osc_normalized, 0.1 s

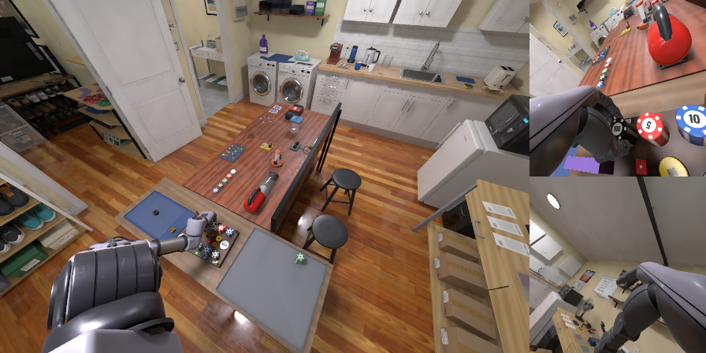R 317 -250 429, 88 0 -47, 47 0 88, 96, tips 15 -12 123, 26 105 124, 5 106 125, -16 106 122, -40 102 103. L 186 617 71, 0 0 -100, -50 -87 0, 32, tips 15 -23 124, 23 -70 125, 5 -69 125, -12 -43 56, -28 -39 51. Base. Head 59 48. Camera 200 68 998, 34 57 -75, 86 -51 0

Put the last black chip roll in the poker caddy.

[0.000, 0.000, 0.000, 0.000, 0.000, 0.000, -1.00, 0.000, 0.000, 0.000, 0.000, 0.000, 0.000, 0.000, 0.000, 0.000, 0.000, 0.000, 0.000, 0.000, 0.000, 0.000, 0.000, 0.000, 0.000, 0.000, 0.000, 0.000, 0.65, 0.009, -0.003, -0.001, 0.000, 0.000, 0.000, 0.000, 0.000, 0.000, 0.000, 0.000, 0.000, -0.002, -0.008, -0.005, 0.000, 0.000, 0.000, 0.000, 0.000]
